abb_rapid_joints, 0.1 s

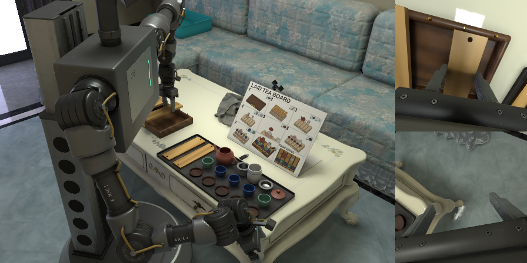R joints 19 16 -17 95 -60 -67 74, 559 -189 547, 47 14 -87, 13 -99 -9, 110. L joints 0 99 -100 103 10 -4 -39, 23 648 542, 0 0 -100, 80 -59 0, 53. Torso joints 545. Base. Camera 522 -1008 1505, -17 82 -54, 98 21 0
T_ROB_R: MoveAbsJ [18.9,15.7,-16.6,95.0,-60.3,-67.0,74.4], vmax, fine, tool0;
T_ROB_R: g_MoveTo 110.0;
T_ROB_L: MoveAbsJ [0.1,98.7,-100.5,102.8,10.4,-3.9,-38.8], vmax, fine, tool0;
T_ROB_L: g_MoveTo 53.2;
Set_torso [545.1];
Set_base [0.0,0.0,0.0];

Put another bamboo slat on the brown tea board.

T_ROB_L: MoveAbsJ [-2.8,95.9,-105.9,93.0,18.6,2.9,-37.1], vmax, fine, tool0;
T_ROB_L: g_MoveTo 45.2;
